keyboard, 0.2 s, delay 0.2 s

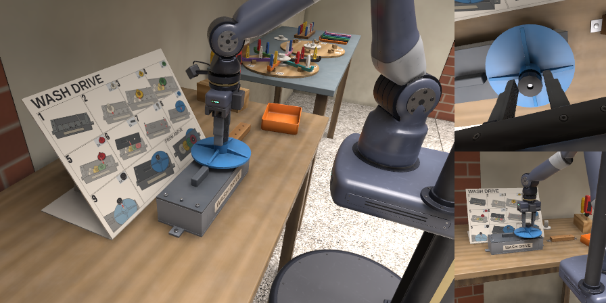R 3 367 689, 0 100 0, 28 0 96, 39. Base. Camera 493, 2 51 86, 100 -4 0

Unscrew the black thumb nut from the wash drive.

> e24
